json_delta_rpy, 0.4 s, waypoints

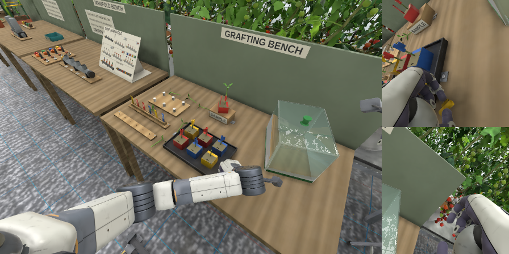R 549 -375 344, 35 -19 -92, 81 -43 40, 20, tips 16 23 106, 17 71 107, 6 44 74, -10 40 66, -21 39 59. L 508 -35 14, -4 17 -98, -97 -24 -1, 6, tips 18 -31 106, 18 -61 108, 6 -44 65, -10 -41 59, -22 -41 53. Base. Head 15 45. Camera 129 21 665, 68 18 -71, 26 -97 0

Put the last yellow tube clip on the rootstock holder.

{"right": {"position": {"x": 0.3, "y": -0.3, "z": -0.2}, "grip": 0.21, "thumb": {"thumb_x": 0.1, "thumb_y": -0.5, "thumb_z": 0.6}, "index": {"index_x": 0.0, "index_y": 0.1, "index_z": 0.0}, "middle": {"middle_x": 0.0, "middle_y": 0.0, "middle_z": 0.1}, "ring": {"ring_x": 0.0, "ring_y": 0.1, "ring_z": -0.1}, "little": {"little_x": 0.3, "little_y": -0.1, "little_z": 0.1}}, "left": {"position": {"x": 0.2, "y": 0.1, "z": 16.7}, "grip": 0.05, "thumb": {"thumb_x": -0.1, "thumb_y": 0.3, "thumb_z": 0.2}, "index": {"index_x": 0.1, "index_y": 2.7, "index_z": -1.7}, "middle": {"middle_x": 0.0, "middle_y": -0.3, "middle_z": 1.0}, "ring": {"ring_x": 0.0, "ring_y": -1.1, "ring_z": 0.5}, "little": {"little_x": 0.2, "little_y": -0.3, "little_z": 0.4}}}
